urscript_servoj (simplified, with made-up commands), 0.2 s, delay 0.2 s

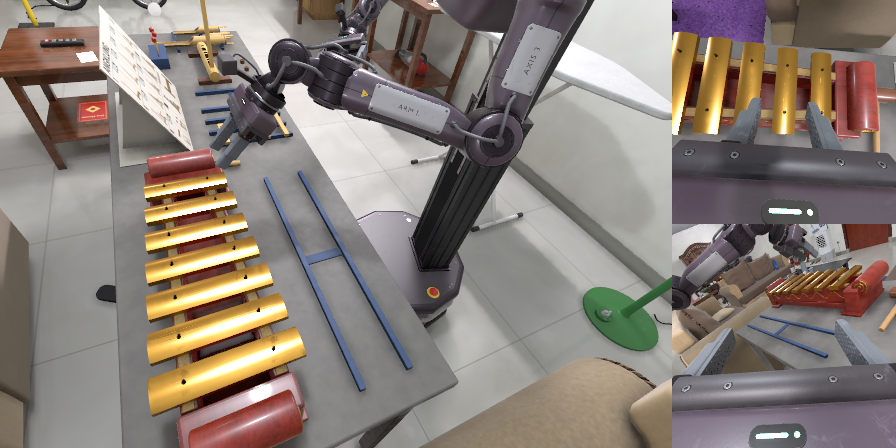R joints -27 67 -24 111 -10 44 -133, 334 -144 952, 34 94 -7, 88 -34 -33, 110. L joints 8 23 -15 102 1 -70 -142, 599 271 940, 62 20 -75, 31 -95 0, 49. Torso joints 811. Base. Camera 485 819 1345, -15 -66 -73, -99 10 11
right: servoj([-0.4744, 1.1678, -0.4106, 1.9359, -0.1741, 0.7623, -2.3228])
right: rq_move(0)
left: servoj([0.1410, 0.3962, -0.2701, 1.7725, 0.0193, -1.2132, -2.4811])
left: rq_move(142)
set_torso([0.811])
set_base([0.000, 0.000, 0.0000])

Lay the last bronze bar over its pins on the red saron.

right: servoj([-0.4696, 1.1646, -0.4139, 1.9322, -0.1774, 0.7619, -2.3244])
left: servoj([0.0582, 0.4101, -0.2159, 1.8677, 0.0332, -1.2205, -2.5182])
set_torso([0.812])
set_base([0.000, 0.000, -0.0002])
